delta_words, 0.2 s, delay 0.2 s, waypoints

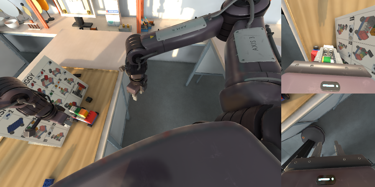R -14 513 327, 0 100 0, 53 0 85, 42. L -372 554 187, 1 100 1, -95 0 32, 31. Base. Head -25 57. Camera 681, 0 84 55, 100 0 0

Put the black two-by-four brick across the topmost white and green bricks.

R right 0 tipaway 0 L right 0 tipaway 0 close 12 B522445592
